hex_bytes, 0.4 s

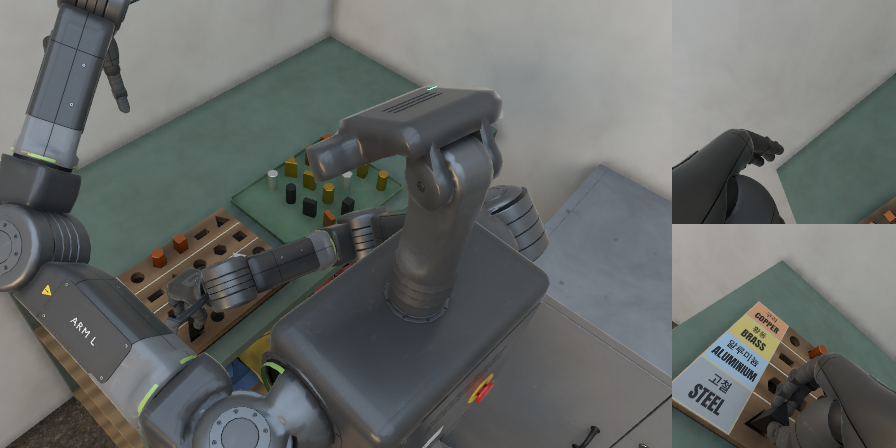R -198 917 556, 1 100 0, -75 1 66, 12, tips 15 33 124, 24 61 126, 6 60 126, -10 42 60, -21 40 54. L -313 538 721, 0 100 0, 69 0 -72, 96, tips 15 12 123, 21 -106 124, 4 -106 125, -13 -107 122, -28 -104 102. Base. Camera 992, 5 75 66, 100 -7 0

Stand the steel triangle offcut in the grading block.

7FF7FA8C7800800800FFF80081A8007FF7EB7FC7FD7DE7F38028097EE7F880C7E0800800800800800800000800800800800800800800800800800800800800800800800800800
